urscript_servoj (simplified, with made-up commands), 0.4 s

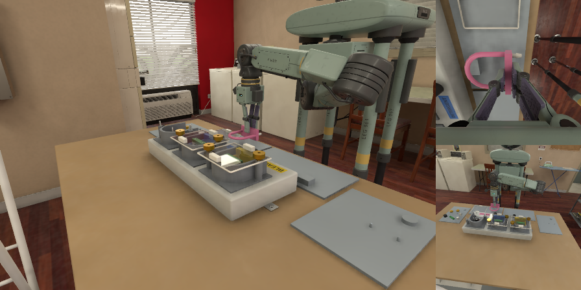R joints -50 101 63 142 62 97 -3, 467 -111 61, 0 -1 -100, -100 6 0, 11. Torso joints 588. Base. Camera 1073 500 309, -56 -75 -34, -79 61 -3
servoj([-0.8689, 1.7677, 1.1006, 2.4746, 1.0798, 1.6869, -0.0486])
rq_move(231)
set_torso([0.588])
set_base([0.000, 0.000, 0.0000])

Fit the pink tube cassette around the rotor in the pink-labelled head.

servoj([-0.7714, 1.8667, 1.0372, 2.2067, 1.0070, 1.7927, 0.0544])
rq_move(241)
